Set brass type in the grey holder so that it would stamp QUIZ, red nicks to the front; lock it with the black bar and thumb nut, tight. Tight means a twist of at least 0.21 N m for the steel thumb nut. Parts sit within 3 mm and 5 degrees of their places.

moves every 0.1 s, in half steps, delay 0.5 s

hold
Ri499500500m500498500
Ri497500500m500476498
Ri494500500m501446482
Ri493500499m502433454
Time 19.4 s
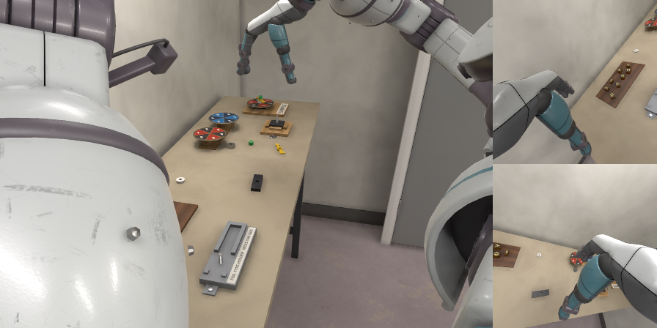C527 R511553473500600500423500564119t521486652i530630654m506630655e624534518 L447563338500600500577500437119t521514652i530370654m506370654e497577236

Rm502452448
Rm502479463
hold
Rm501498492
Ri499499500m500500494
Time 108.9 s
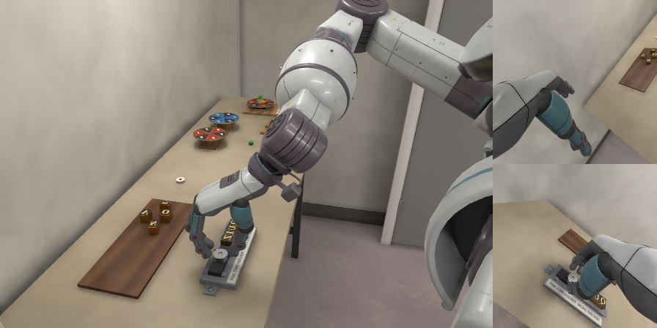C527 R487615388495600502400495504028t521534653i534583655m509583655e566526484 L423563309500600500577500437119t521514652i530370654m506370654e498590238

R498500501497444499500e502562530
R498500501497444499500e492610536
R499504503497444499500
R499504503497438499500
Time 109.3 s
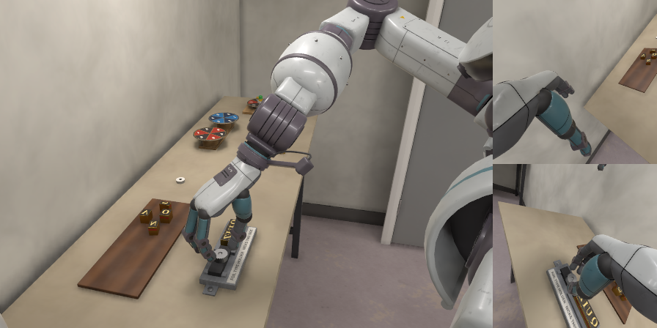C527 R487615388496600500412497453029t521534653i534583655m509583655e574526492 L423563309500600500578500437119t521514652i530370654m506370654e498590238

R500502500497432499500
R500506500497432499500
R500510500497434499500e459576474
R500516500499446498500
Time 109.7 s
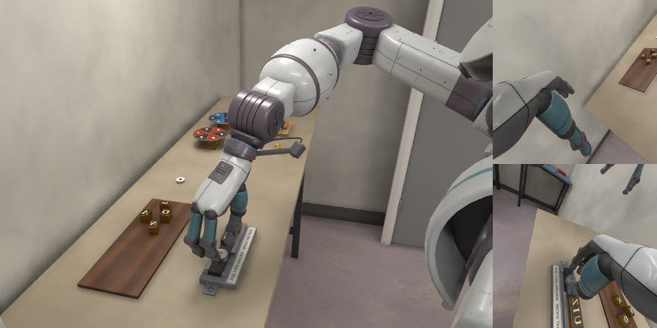C527 R487614388497600498437497423029t521534653i534583655m509583655e575537497 L423563309500600500578500437119t521514652i530370654m506370654e498590238

R499522498499464498500
R501520497500482500500
hold
Rt500499500
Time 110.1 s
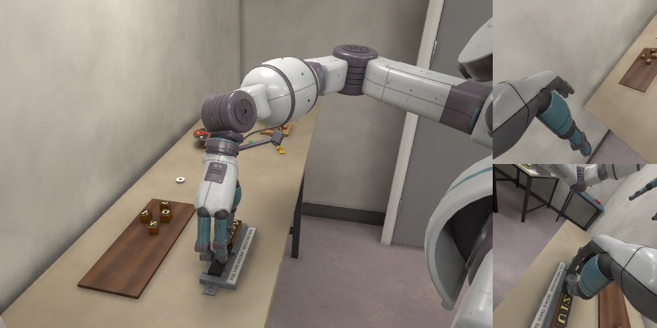C527 R487616389498600495483495402029t521534653i534583655m509583655e569562497 L423563309500600500578500437119t521514652i530370654m506370654e498590238

hold
Rt501500500
Rt501503500i500496500m500496500
R500508500t500504500i500495500m500495500
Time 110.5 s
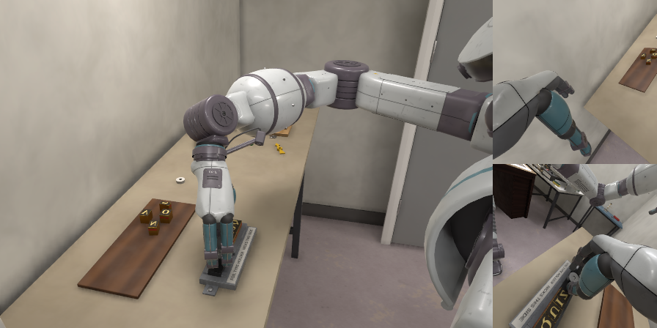C527 R487618388499600495500495400028t521534653i534583655m509583655e565567495 L423563309500600500577500437119t521514652i530370654m506370654e497589238

Ri500495500m500495500
Rt500504500i500495500m500495500
Rt500499500i500495500m500495500
Ri500498500m500500499
Rt501506498i500498499m500498498
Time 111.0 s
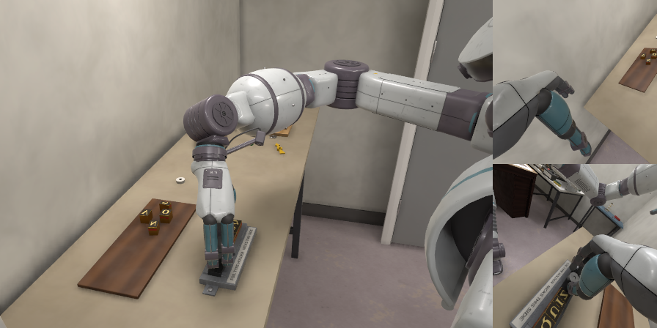C527 R487618388499600495500495400026t521534653i534581655m509581655e565567495 L423563309500600500578500437119t521514652i530370654m506370654e498590238

Rt501513497i499497498m500496498
Rt502518496i499494498m499493498
Rt502516496
hold
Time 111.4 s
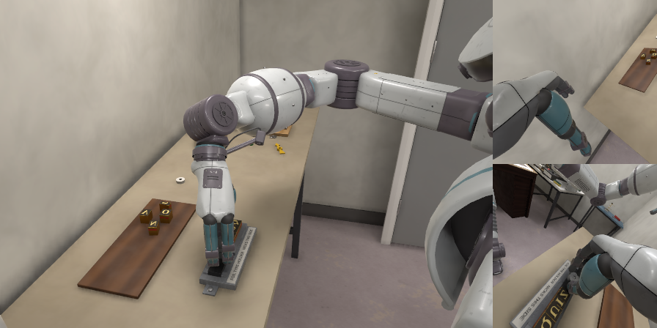C527 R487618388499600495500495400021t521535653i534576655m509576655e565567495 L423563309500600500578500437119t521514652i530370654m506370654e498590238

hold
R499508498499514498500
R501508497499536498500e525474521
R501508497500556500500
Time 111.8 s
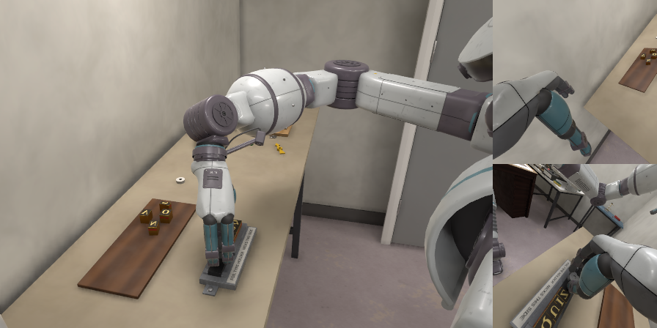C527 R487618389499600495500495400018t521537653i534576654m509576654e565567495 L423563310500600500577500437119t521514652i530370654m506370654e497590238

R501508497498568501500
R501506497498570501500
R501506497498566501500e529408507
R501506497498560501500t508513497m500493497
R501506497496558502500e514430493
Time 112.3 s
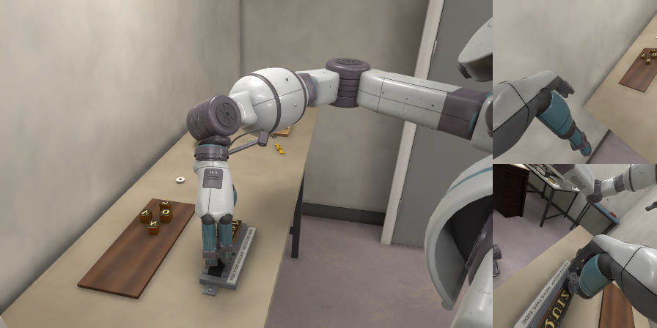C527 R487618389499600495490495401018t520537653i534575654m508576654e567565496 L423563310500600500577500437119t521514652i530370654m506370654e498590238

R501506497498558501500e504484498
R499506498498562501500e494540506 Le500498500
R497506499498566501500t510513498e483582507
R498506501498576501500e472604499
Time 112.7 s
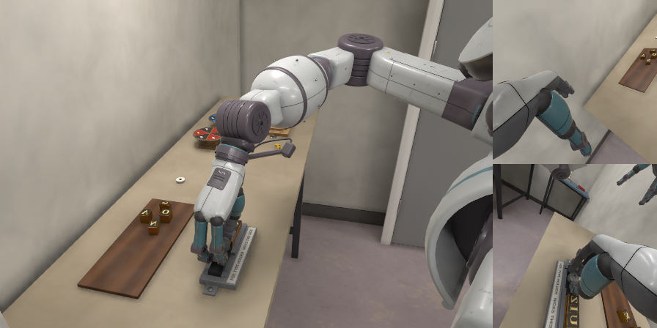C527 R487618389496600497447495415016t516539652i534574654m508576654e574549500 L424563310500600500578500437119t521514652i530370654m506370654e498590238

R498506501500586500500e452582473
R498506501501588502500t510513497m500492497
R498506501501580502500
R497504504503566501500t512513496m499490496e449492450
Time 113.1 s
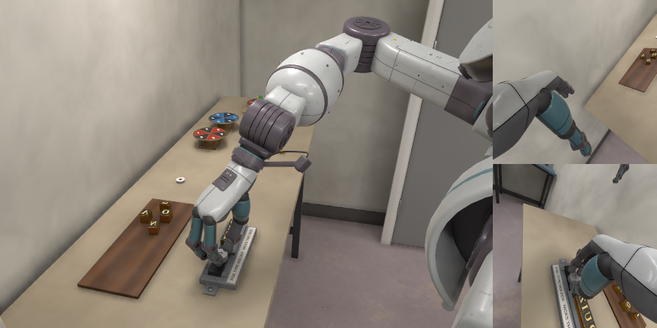C527 R487618388495600498418495443015t516539652i534573654m509576654e575544499 L424563309500600500578500437119t521514652i530370654m506370654e498589238

R498506505503552501500t506512497
R500504504503532501500
hold
Rt503512496i498494498m500493497
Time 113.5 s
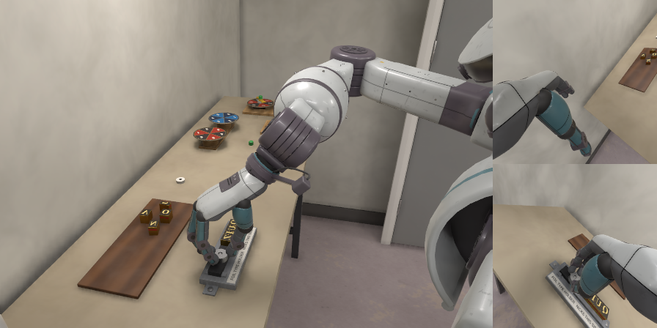C527 R487618388494600499400494494016t516539653i535573654m509578655e567559496 L424563309500600500578500437119t521514652i530370654m506370654e498590238

hold
Rt502511497i498495498
Rt501505499i499498499m500497499
R499502503500504500500t500500501i501500500m499500500
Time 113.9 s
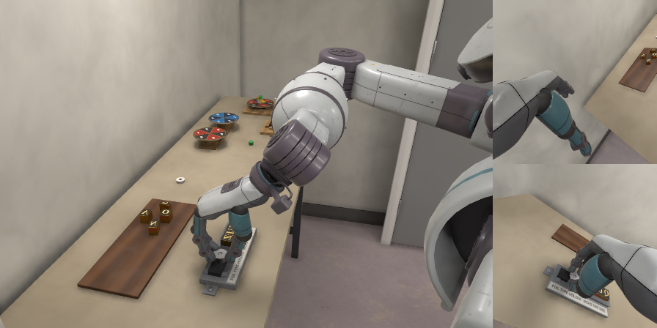C527 R487618388493600501404493529016t523539653i534574654m508576654e559559488 L423563309500600500577500437119t521514652i530370654m506370654e497589238

Rt501500500i500501500m500501500
Rt501500500i500501500m500501500
R499502503500500500500t501500500m500501500
Rt500498500i500502500m500502500
Rt500494500i500507500m500506500
